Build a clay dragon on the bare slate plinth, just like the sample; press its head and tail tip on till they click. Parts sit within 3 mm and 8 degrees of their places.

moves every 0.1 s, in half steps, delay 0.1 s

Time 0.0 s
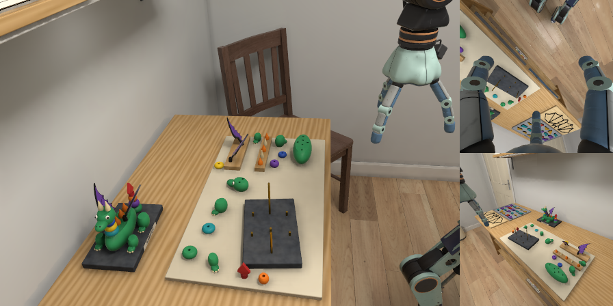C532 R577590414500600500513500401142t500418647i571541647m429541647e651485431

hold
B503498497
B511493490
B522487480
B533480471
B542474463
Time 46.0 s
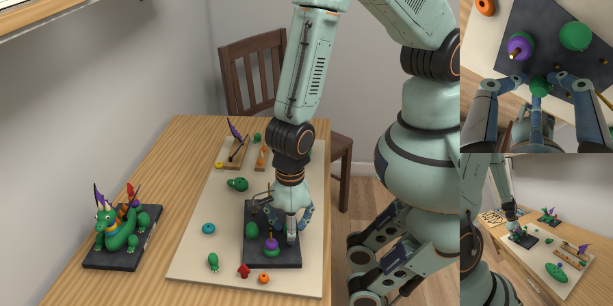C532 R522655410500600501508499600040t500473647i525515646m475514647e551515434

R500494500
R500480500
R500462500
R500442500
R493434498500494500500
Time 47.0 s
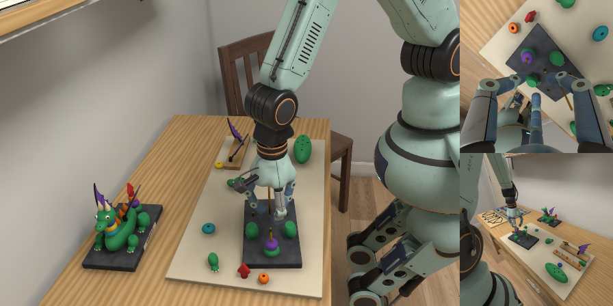C532 R508636406500600501468499595038t500473647i523514646m476513647e555509438

R396522470499410501500
R399534470499408501500
R408546474499416501500
R423556478499430501500
R445556484499448501500
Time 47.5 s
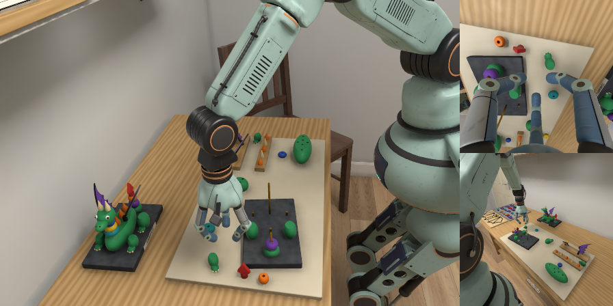C532 R481647398501600500408500540038t500473647i523514646m476513647e540529432

R470546492499468501500
R487532498499484504500
R496514499
hold
R501500499500500500500
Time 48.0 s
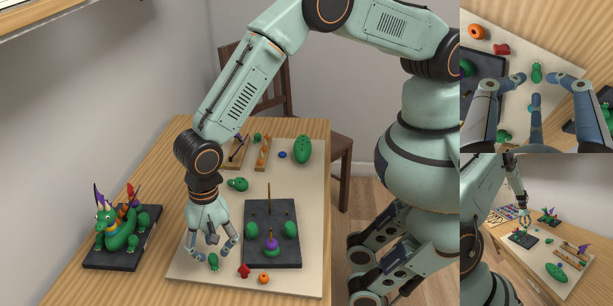C532 R478653397499600500405499530038t500473647i523514646m476513647e537536431

hold
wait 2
R499514501
R499530501500498500500
R499534501
R500528500
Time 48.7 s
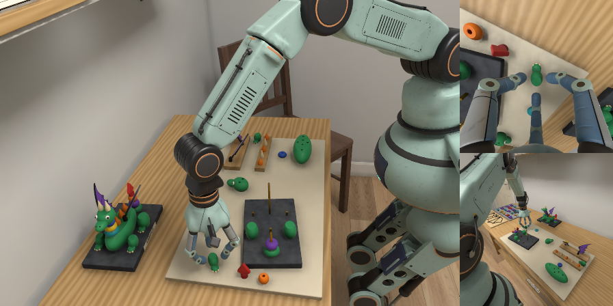C532 R478657397500600500404500529038t500473647i523514646m476513647e536539430

R500514500
hold
hold
Rt500505500i497498500m504498500
hold
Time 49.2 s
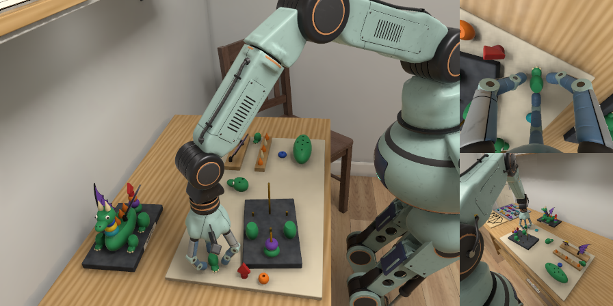C532 R478660397499600500404499529034t500475647i522513646m478512647e535540430

Rt500505500i497498500m505498500
Rt500505500i497498500m505498500
Rt500505500i497498500m504497500
Rt500505500i497498500m504497500
Rt500505500i496498500m505497500
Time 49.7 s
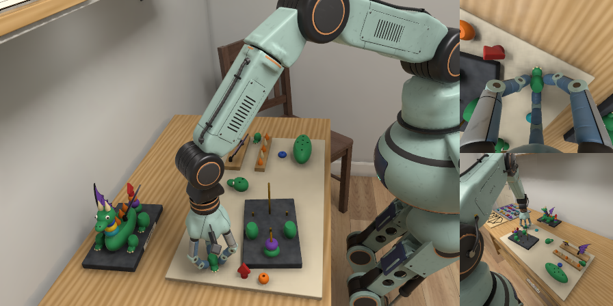C532 R478660397499600500404499529024t500482647i519511646m483510647e535540430

Rt500503499i498499499m504498498
Rt500507496i491495496m509494495
Rt500512494i485491492m515491491
Rt500513493i484491491m516490490
Rt500512494m515491491
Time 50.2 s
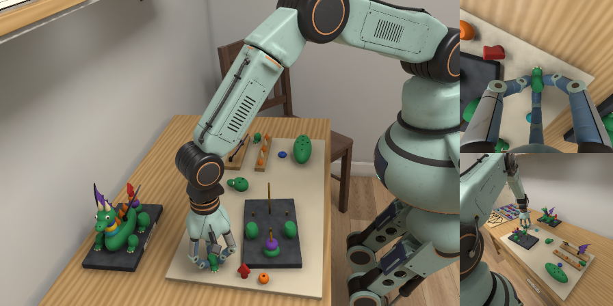C532 R478660397499600500404499529020t500483646i517510646m485509646e535540430

hold
Ri485491492
Rt500510495i487492493m512493493
R501496501500496500500t500508497i490494495m510494495
R504478507500480500500
R511460514500458500500t500508496
R518454524500432500500
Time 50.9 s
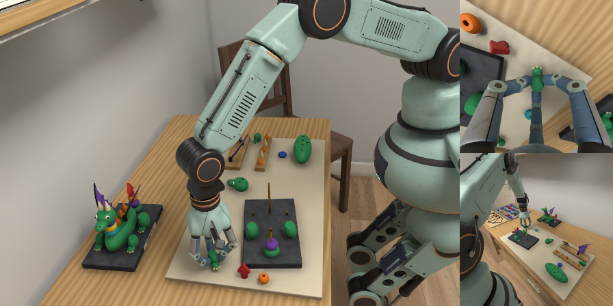C532 R479655399499600500401499513020t500483646i518510646m485509646e537536431

R524456533501414499500t500510495i487493493m511494494
R525462534501408499500t500511495i486492493m513493493
R525468534500406497500t500512494i484491491m515492492
R524472533500404497500
R524474533501404499500
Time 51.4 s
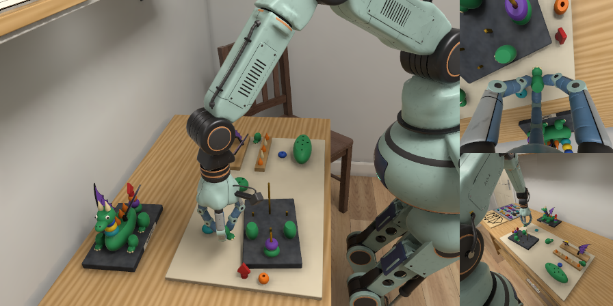C532 R486645408500600499425500433020t500483646i517510646m485509646e542524438

R525476532501404499500i485491492
R525476532501404499500
R524478533501404499500
R525478534500404497500
R526478536500404497500
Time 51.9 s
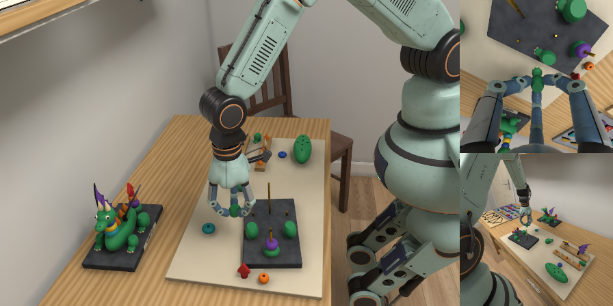C532 R492639417501600500506500400020t500484646i517510646m486509646e547515443

R529480539500406497500
R530482543500406497500
R532488544499410499500
R528502537500432500500
R519520526501454499500
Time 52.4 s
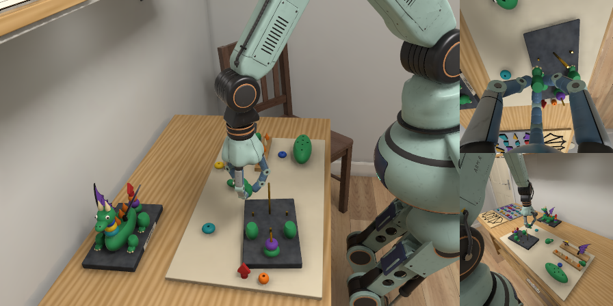C532 R500636428501600501576499435020t500484646i517510646m486509646e552508449

R511546511501476499500
R503566503t500510496i487492493m511493494
R500562500t500508497i489493495m509494496
R500546500t500509496i487492494m511493495
R501524501t500511495i486492493m513493494
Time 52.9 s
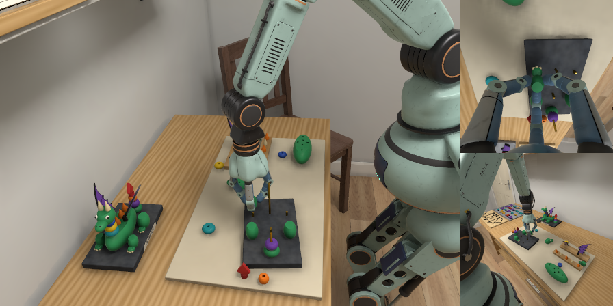C532 R502650429502600501583499444020t500483646i517510646m485509646e545516447

R500508500t500508496i489494494m509495495
hold
hold
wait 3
R500504500499500501500
R500508500497502503500
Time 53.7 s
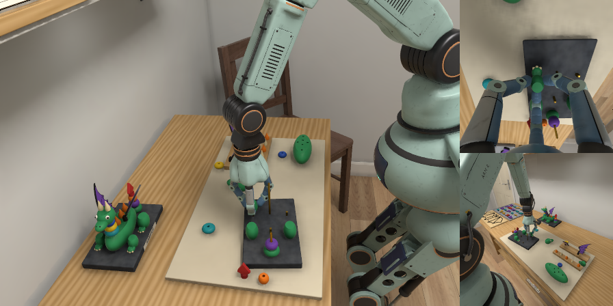C532 R502651429501600501582499443020t500483646i517510646m485509646e545516447

R500510500
R500508500
R500508500
R500508500
hold
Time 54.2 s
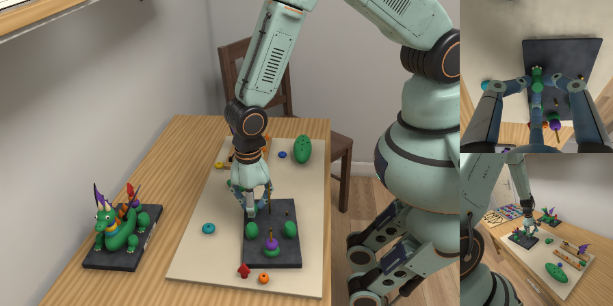C532 R502654429501600500582500443020t500483646i517510646m485509646e544518447

hold
hold
hold
R500508500
R500514500
hold
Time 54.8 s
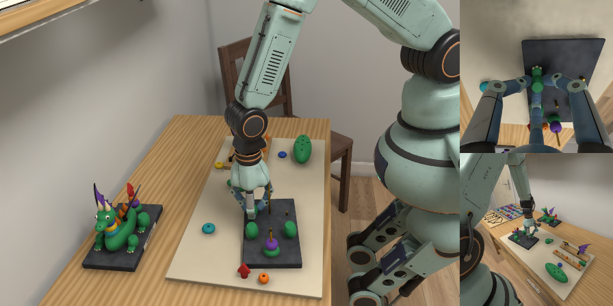C532 R502655429501600500582500443020t500483646i517510646m485509646e543519447

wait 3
Rt500504499i494496498m505497498
Rt500501500i499500500m501500500
Rt500498500i502501500m498501500
Rt500496500i503502500m496502500
R500502500
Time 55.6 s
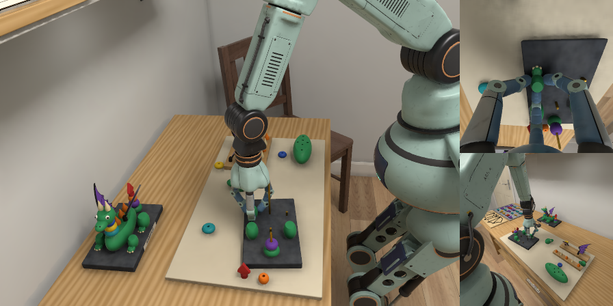C532 R502655429501600500582500443024t500481647i519511646m483510646e543519447

Rt500497500m497502500
Rt500498500i499500500
Rt500498500i499500500
R500494500i500500501m499501500
R500486500t500499500i501500500
